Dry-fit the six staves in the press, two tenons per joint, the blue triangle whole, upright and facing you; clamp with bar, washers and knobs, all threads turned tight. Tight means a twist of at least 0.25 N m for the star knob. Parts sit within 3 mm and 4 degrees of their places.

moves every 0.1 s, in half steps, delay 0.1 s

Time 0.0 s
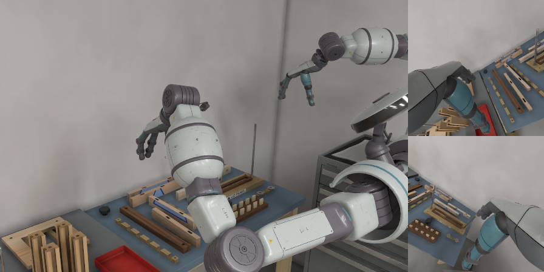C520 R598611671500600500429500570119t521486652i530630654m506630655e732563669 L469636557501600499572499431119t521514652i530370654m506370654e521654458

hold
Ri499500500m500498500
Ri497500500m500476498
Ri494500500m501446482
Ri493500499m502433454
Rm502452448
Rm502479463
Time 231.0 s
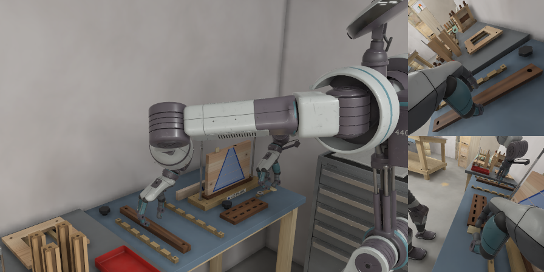C520 R578713666515596478418500443006t524537633i527573635m509555580e683602713 L457716604500600500571500570048t521476654i530408655m506407654e478598529

R422460424511490508500e412468507
R423462422513492510500
R423462422512492511500
R423458422510490510500t501506497i501495498e401464496
R423460422510490510500t501508497i501494498e396462489
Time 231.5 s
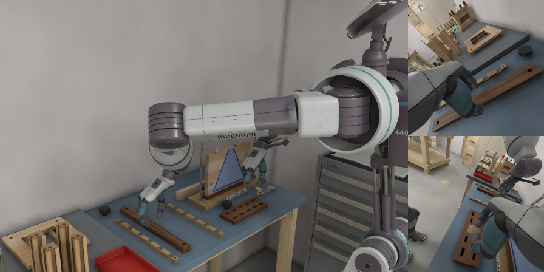C520 R557703647509599490423501436006t524538633i527573635m509556579e660594714 L457716604500600500571500570048t521476654i530408655m506407654e478598529

R425462424510492510500t501505498i501496499e399464484
R432466431512492511500
R444474441515494514500
R466486459520496520500t500507497i500495498
R485496476522498524500t500506497i500496498
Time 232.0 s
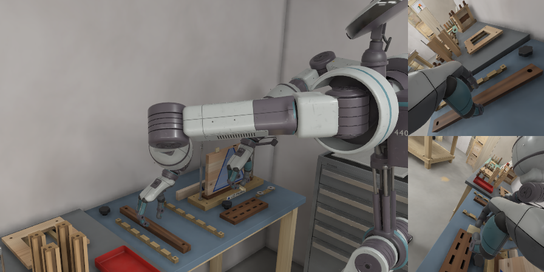C520 R539694629501600501428501430006t525538634i527572635m509556579e635586710 L457717604500600500571500570048t521476654i530408655m506407654e478598529

R501506488525498526500t501507497i501495498
R505510496527500528500t501508496i501494497
R505512496528500529500t501509496i501493497
R504512498528500529500t501511495i501492497
R505514496530500527500i501491496
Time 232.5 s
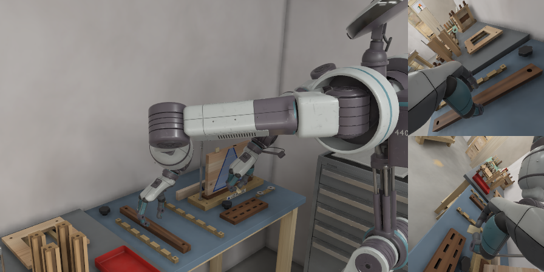C520 R536695626478595523429500430006t524538634i527572635m509556579e639601710 L457716604500600500571500570048t521476654i530408655m506407654e478598529

R507514498531502528500t501512495e527576488
R507516498530502530500
R506516499528500529500t501512494i501493497
R508518499530500527500
R506516499531500528500
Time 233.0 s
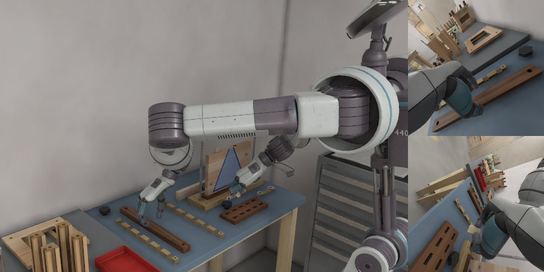C520 R536697625456578545429500430005t524538634i527572634m509556579e646620706 L457716604500600500571500570048t521476654i530408655m506407654e478598529

R505518496530500527500e518564476
R505518496530500527500e515560476
R504518498530500527500e516558475
R506522499530500527500e516558472
R503524500526500525500e512550474
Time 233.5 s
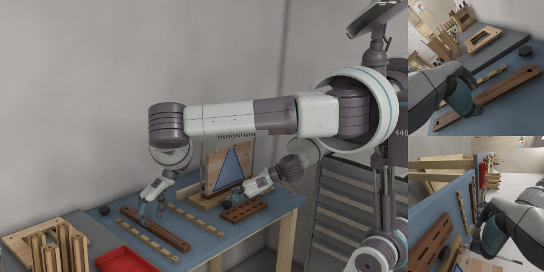C520 R536700625440551561429500430005t524538634i527572634m509556579e651636700 L457717604500600500571500570048t521476654i530408655m506407654e478598529

R504530498520500520500
R501538498513500512500t502510494i501494498
R500540500508500506500t502509495i501495499
R500536500t501506496i500498500m500500499
R502526501e499508494
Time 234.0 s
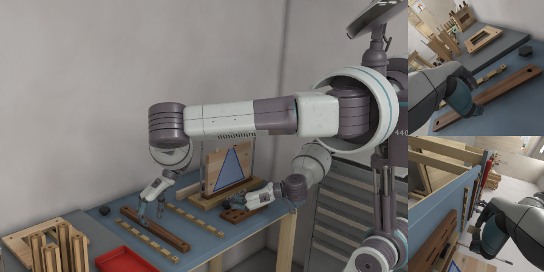C520 R536707625434532568429500430005t524538634i527572635m509556579e654647694 L457716604500600500571500570048t521476654i530408655m506407654e478598529

R502514501
hold
R500500500
hold
hold
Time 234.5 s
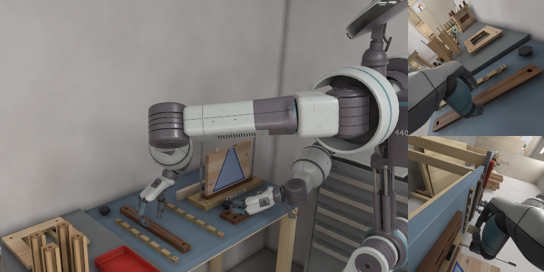C520 R537710625433531568429500430006t524538633i527573636m509556578e653648694 L457716604500600500571500570048t521476654i530408655m506407654e478598529

hold
Re485490504
Re462470511
R498500499e441456516
Rm500500501e432450514
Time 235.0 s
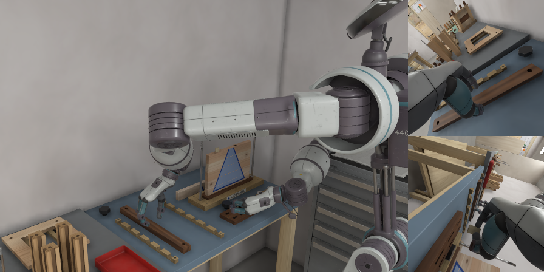C520 R537710626433531568429500430006t524538633i527573636m509556578e650646695 L457716604500600500571500570048t521476654i530408655m506407654e478598529

Rt501508496i501495498e430450510
Rt501506497i501496499e428448506
Rt501508496i501495498e427448500
Ri501494498e427450498
R498500499t501510496i501493497e425448494
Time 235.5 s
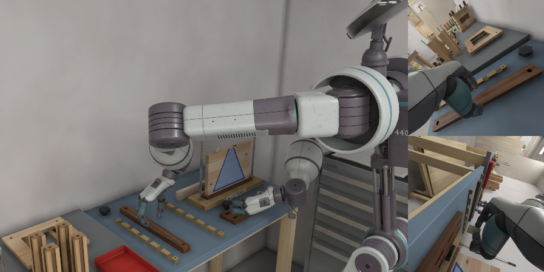C520 R537710625433531568429500430006t524538633i527573636m509556579e632632697 L457716604500600500571500570048t521476654i530408655m506407654e478598529

Rt501511495i501492496e422448487
Rt501512495i501491496e423448482
Re426452479
Re449468484
Rt502512494
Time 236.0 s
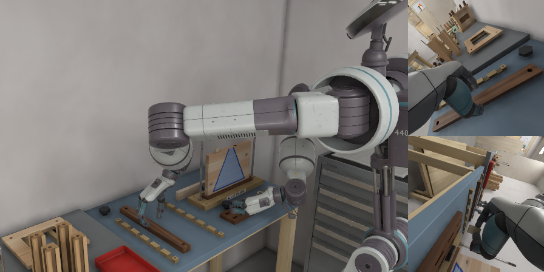C520 R536711625433531567429500429005t524538634i527572635m509556579e613619694 L457717604500600500571500570048t521476654i530408655m506407654e478598529

Rt502510495i501494498
Rt501507496i500497499m500500499
Rt501506497i500498500
hold
R500502497500502503500
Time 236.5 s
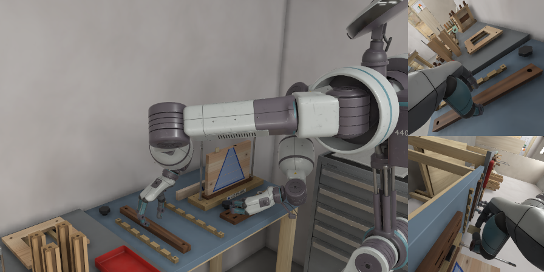C520 R536710626433531568429500430006t524538633i527573636m509556578e610617693 L457716604500600500571500570048t521476654i530408655m506407654e478598529

R501504498502506504500e515530496
R501510498504510508500e529556494
R501512498506514512500i501496499m500500501e538578489
R501518496509518514500t501507496i501495498e541592478
R500518497511520516500t501508496i501494497e542594471
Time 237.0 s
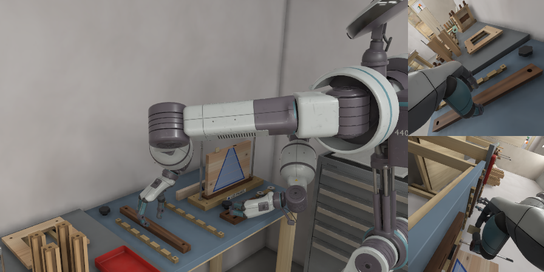C520 R537712625438525574423498436006t524538633i527573636m509556578e615627691 L457717604500600500571500570048t521476654i530408655m506407654e478598529

R500518497511518516500t501509496i501493497e540590467
R501520496512518514500t501510495i501492497e538586466
R501514496510514510500t502511494i502491496e531570468
R500508497507510508500e525546476
R500504500504504505500t501510495i501493497e515524486
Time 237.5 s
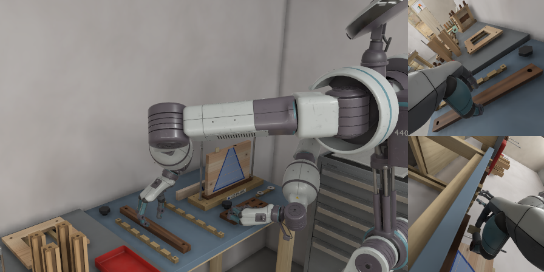C520 R537716625448511585415494449005t524538633i527573635m509556579e625650683 L457716604500600500571500570048t521476654i530408655m506407654e477598529

Rt501506497i500497500m500500499
R500502500502500501500
Rt501506497
hold
Ri501496498 L500498500500506500500
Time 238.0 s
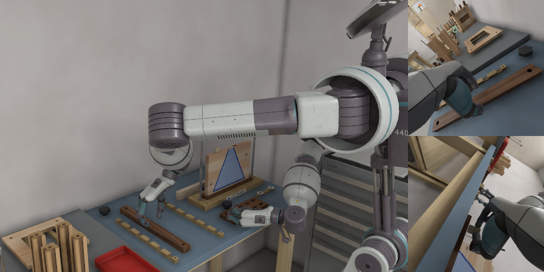C520 R537716625449509586414493450006t524538633i527573636m509556578e627653682 L457716604500600500571500570048t521476654i530408655m506407654e478598529

L500496500500516500500
L500494500500530500500
L500492500499544502500e496478472
L500488500499556502500e496470462
L500486500500562500500e496470452
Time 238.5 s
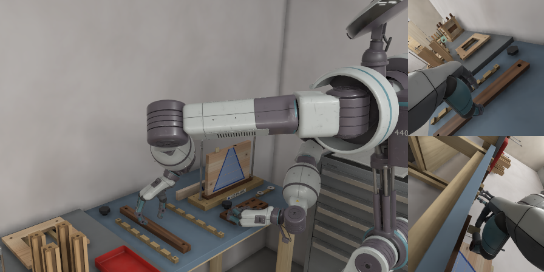C520 R537716625449509586414493450006t524538633i527573636m509556578e627653682 L457715604500600500587501550048t521476654i530408655m506407654e477596526

L501488498500564500500e499490432
L500488497500564500500e500500423
L498488496502564501500e502492424
R500498500 L498486499503564500500e506498422
L500488500501564498500e509502422
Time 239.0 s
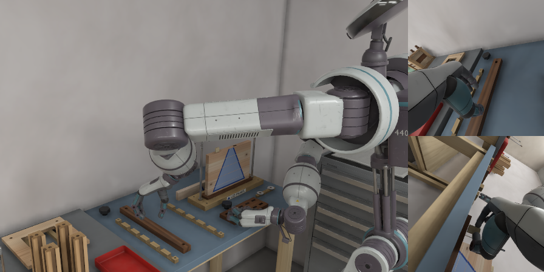C520 R537716624449509586414493450006t524538633i527573636m509556578e627653682 L457712604499600499600501494048t521476654i530408655m506407654e477592510

L498488499501564498500e510494430
L498488499503564500500e509484442
L498486499503564500500e512492441
L498492499501564498500e511498448
L497496498501562498500e509494462
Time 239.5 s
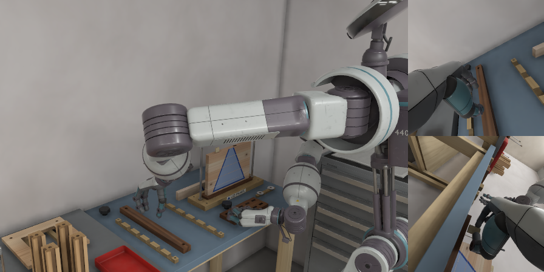C520 R537716625449509586414493450006t524538633i527573636m509556578e627653682 L457709604500600499580500439048t521476654i530408655m506407654e479590494

L497502500503562500500e506496472
L500508500501562498500e502496487
L497510500501552498500
L496504502503538500500
L498504503501530498500
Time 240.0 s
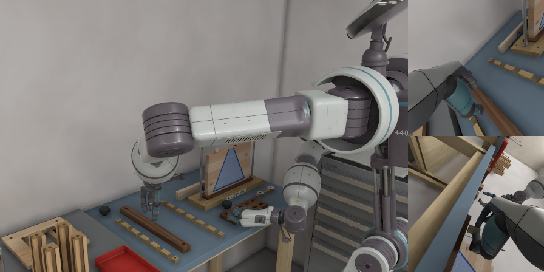C520 R537716625449509586414493450006t524538633i527573636m509556578e627653682 L457710604500600500539500408048t521476654i530408655m506407654e480588489

L502506501500526500500
L500502503500526500500e489438564
L497504500498520499500e493454552
L492500501499514502500
L500504500500514500500e500518493
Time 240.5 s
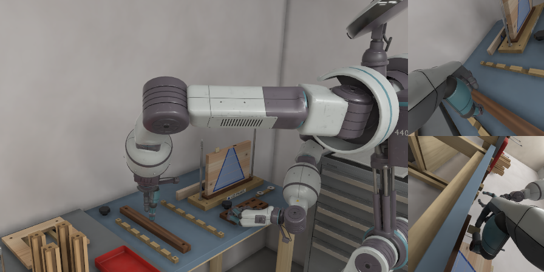C520 R537716625449509586414493450006t524538633i527573636m509556578e627653682 L457711604500600500518500402048t521476654i530408655m506407654e478576501

L504506501500514500500
L500504497498514499500
L498500499500514500500
L500502497500514500500
L501504498500512500500
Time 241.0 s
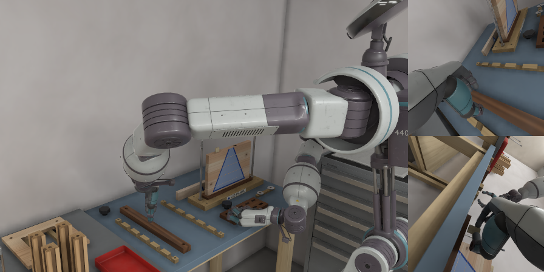C520 R537716625449509586414493450006t524538633i527573636m509556578e627653682 L457712604500600500505500400048t521476654i530408655m506407654e479584495

L500502500500512500500
L500504500500520500500
L500508500500536500500
L500512500501550498500
L500514500501558498500e502550521
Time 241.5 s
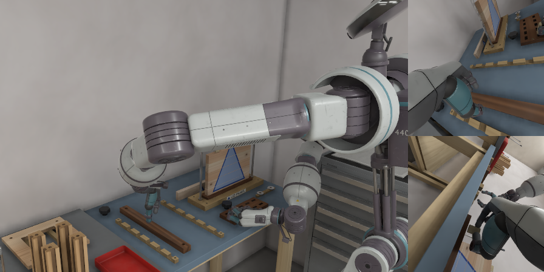C520 R537716625449509586414493450006t524538633i527573636m509556578e627653682 L457713604499600500482500402048t521476654i530408655m506407654e480594492

L500512503500562500500
L500510503499560502500
L502512501497556500500
L500510500498542499500
L499506502500528500500e498506533
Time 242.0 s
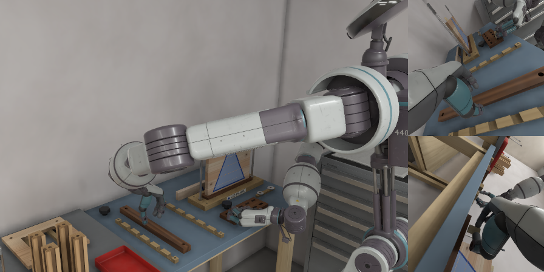C520 R537716625449509586414493450006t524538633i527573636m509556578e627653682 L457716605500600500435500424048t521476654i530408655m506407654e480604500

L500504500499514502500
hold
hold
hold
R500500500498498496500e511502506
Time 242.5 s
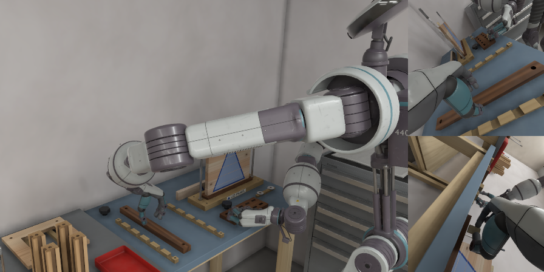C520 R537716625449509586414493450006t524538633i527573636m509556578e627653681 L457716604500600500429500430048t521476654i530408655m506407654e479605505

R500502500495496494500e523504510
R500502500492496491500e533506512
R498502499490494487500
R500502500491494488500
R500502500493496492500
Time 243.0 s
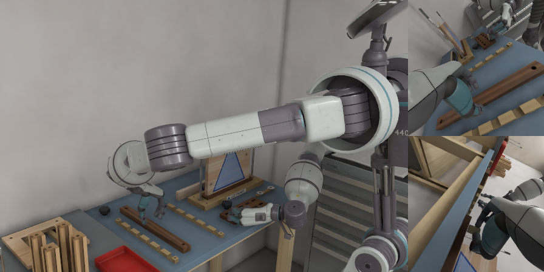C520 R537717624447518583415497447006t524538633i527573636m509556578e632653684 L457716605500600500429500430048t521476654i530408655m506407654e479605504

R498502499496498495500
R498500499
hold
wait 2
R500502503
R500506503
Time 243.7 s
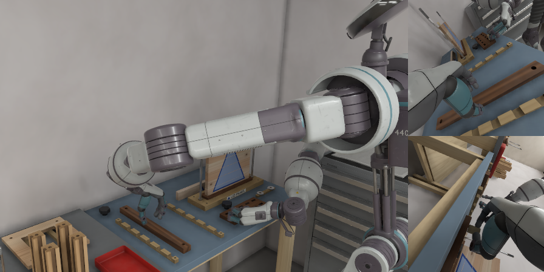C520 R537718624447522582416498446006t524538633i527573636m509556578e633651685 L457716605500600500429500430048t521476654i530408655m506407654e479605504

R500510503499500502500
R500512500
R502514501m500500501
R500510500t501507497i500494497
R499508502t501506498i500495498
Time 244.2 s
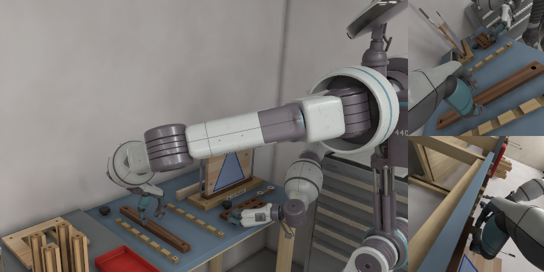C520 R537720624447522582416497446006t524538633i527574636m509556578e633653685 L457716604500600500429500430048t521476654i530408655m506407654e479605504

Rt501505498
Ri501496498
hold
hold
Rt500503499i500498499
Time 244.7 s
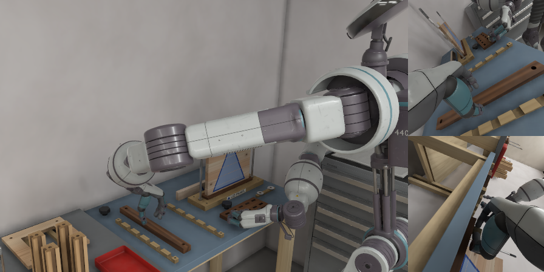C520 R537721625447522582416497446006t525538633i527574636m509556579e633653684 L457716604500600500429500430048t521476654i530408655m506407654e479605504

Rt499500500i499500500
Rt500499500
Ri500501500
Rt500498500i500501500
Rt500498500i500502500
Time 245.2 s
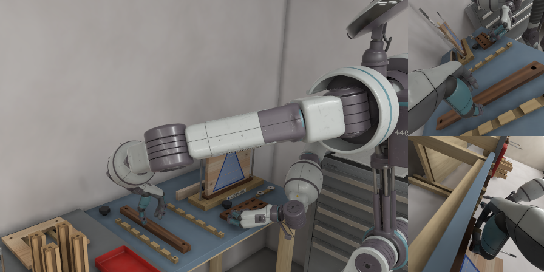C520 R537721625447522582416497446007t524537633i527574636m509556579e633653684 L457716604500600500429500430048t521476654i530408655m506407654e479605504

Rt500495500i499505500m500500501
Rt500494500i499509500m500499506
Rt500496500i499507499m500498509
Rt500499500m500498509
Rt500501500m500500507
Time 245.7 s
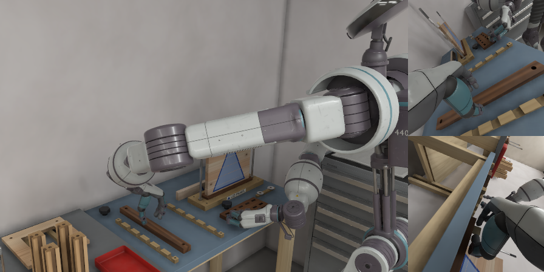C520 R537721625447522582416497446017t524531633i526583636m509554584e633653684 L457716605500600500429500430048t521476654i530408655m506407654e479605504

Rm500501505
hold
hold
Rm500500501
hold
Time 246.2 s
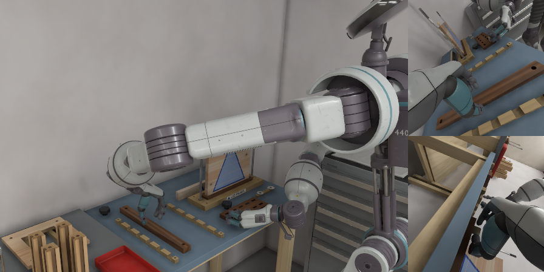C520 R537721625447522582416497446016t524532633i526584635m509555592e633653684 L457716605500600500429500430048t521476654i530408655m506407654e479605504

R502498497
R506496495
R509490492
R509482492
R508472493e497488508
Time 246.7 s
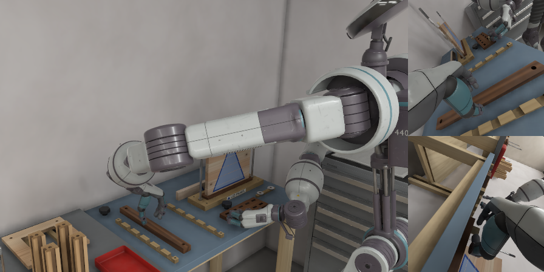C520 R538720624447522582416497446016t524532633i526584635m509554593e634653684 L457716605500600500429500430048t521476654i530408655m506407654e479605504

R505462496
R501460498
R501470498
R500480500
hold
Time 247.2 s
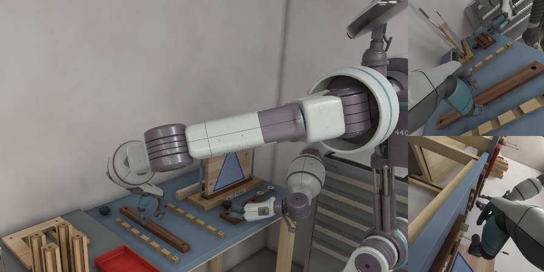C520 R539711622447522582416497446016t524532633i526584635m509554593e634650687 L457716604500600500429500430048t521476654i530408655m506407654e479605505

hold
hold
hold
hold
hold
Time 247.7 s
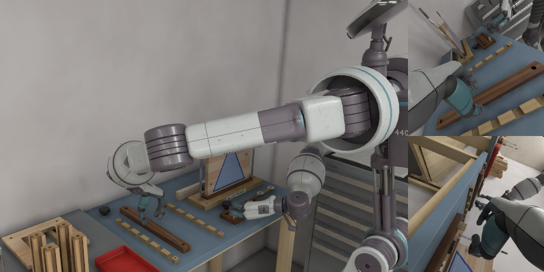C520 R539710623447522582416497446016t524532633i526584635m509554593e634650687 L457716605500600500429500430048t521476654i530408655m506407654e479605505

hold
hold
hold
hold
R503494502494500495500t500496500i500504500
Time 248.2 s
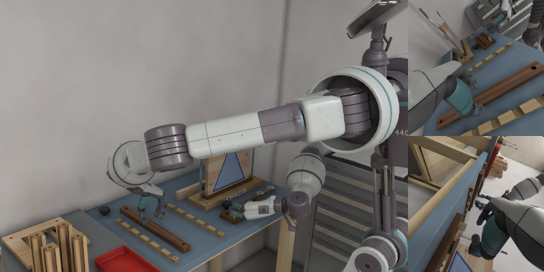C520 R539710623447522582416497446016t524532633i526584635m509554593e634650687 L457716605500600500429500430048t521476654i530408655m506407654e479605504

R507484508487500490500t500495500i500505500e507476520
R510470513480500487500e518460533
R514464518473500482500e529450542
R517460520467500480500e538444546
R516458522466500479500e538438546
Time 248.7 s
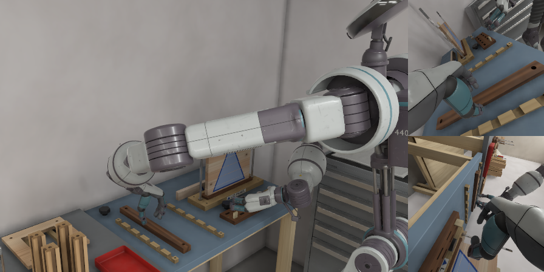C520 R541706625449537578416498446023t524528633i525588635m509554593e638643693 L457716605500600500429500430048t521476654i530408655m506407654e479605504

R516456522466500479500e538436546
R516456522467500478500e539430542
R516460522467500478500e538428539
R514458525467502480500e540424537
R515460524466502479500e540424533
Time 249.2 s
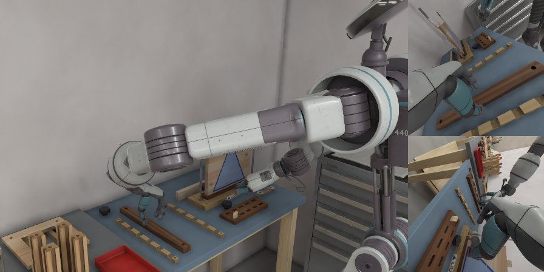C520 R546696630460567562415498447023t524528633i525589635m509554593e648626704 L457716605500600500429500430048t521476654i530408655m506407654e479605504

R515460524466500479500e542420531
R515458524466500479500
R516462525466500479500
R514462525466500479500
R512462527467500478500
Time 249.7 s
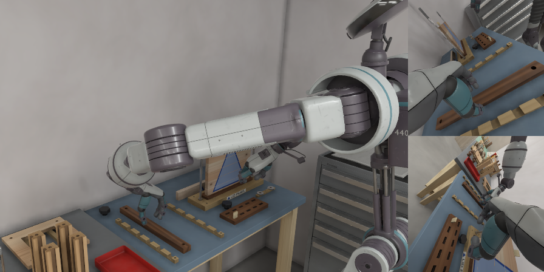C520 R551687635475589538415499448023t524528633i525589635m509554593e659606712 L457716604500600500429500430048t521476654i530408655m506407654e479605504

R512462527465502476500
R514462525464502478500e521410508
R512464527466500479500e519410504
R512466527466500479500
R511466528467502478500e516442499
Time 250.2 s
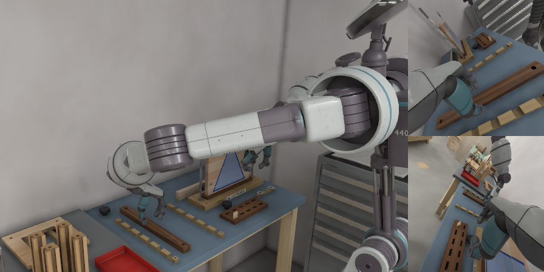C520 R556678640493599510414499449023t524528633i525589635m509554593e666584715 L457717604500600500429500430048t521476654i530408655m506407654e479605504

R512470527468502479500e524486501
R507480518474508485500e526512502
R500492510482516491500
R494508498491526496500
R488522486498534499500
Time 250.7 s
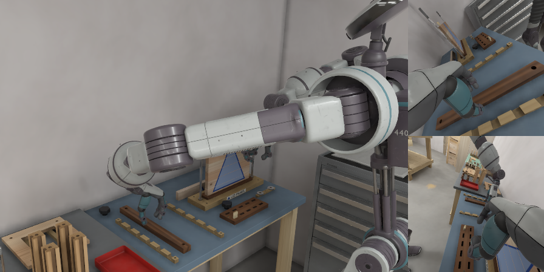C520 R559671644507599485411499454023t524528633i525589635m509554593e672579715 L457716605500600500429500430048t521476654i530408655m506407654e479605504

R484528481503538502500
R483528482505540504500
R485528484505540504500
R484528485504540505500
R482528484506540505500
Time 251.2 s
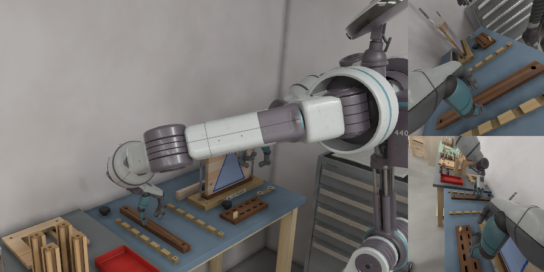C520 R555677639501599484401499486023t524528633i525589635m509554593e670589715 L457716604500600500429500430048t521476654i530408655m506407654e479605504

R482528481506540505500
R480528480508540503500
R482528481508540503500
R482526481508540503500e452562481
R482528481506540502500e444558478
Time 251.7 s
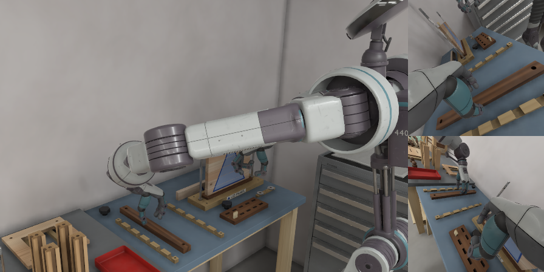C520 R550684635494599489402496522023t524528633i525589635m509554593e664608712 L457716604500600500429500430048t521476654i530408655m506407654e479605504

R479528482506538502500e436560475
R482530481507538500500e432564471
R482528481508540499500e427564468
R479526482508540499500e426560462
R480530480508540499500e425560456
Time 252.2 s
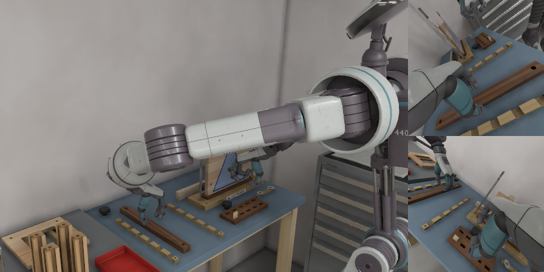C520 R545691631490599496416494554023t524528633i525589635m509554593e649623706 L457716605500600500429500430048t521476654i530408655m506407654e479605504

R480528480508540499500e418544459
R480526480507540498500e418538456
R479526482507538498500e428540453
R484522485507530498500e447540458
R490516490506520499500e464530468
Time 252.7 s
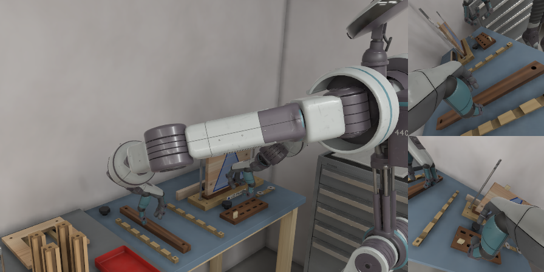C520 R540698626492600504440492579023t524528633i525589635m509554593e630636694 L457716605500600500429500430048t521476654i530408655m506407654e479605505

R496508495503512500500e480516483
hold
hold
hold
hold
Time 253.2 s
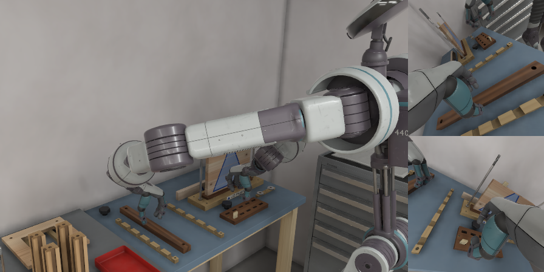C520 R538700625493599507448490585023t524528633i525589635m509554593e625639690 L457716605500600500429500430048t521476654i530408655m506407654e479605504

Rt500498504i498504506
Rt500489514i497515515
Rt499473520i496530518
Rt501464514i498534510
Rt497471504i500520503
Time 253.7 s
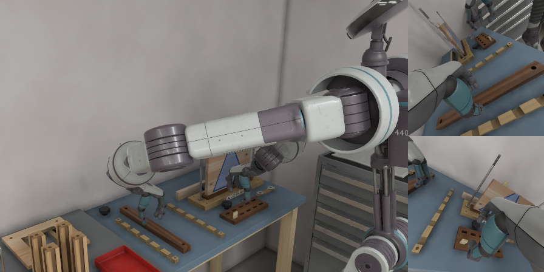C520 R538700625493599507448490585044t524516648i522606651m509554593e625640690 L457716605500600500429500430048t521476654i530408655m506407654e479605504

Ri501510498
hold
hold
Rt500499500
R500502500t500507501i499498500
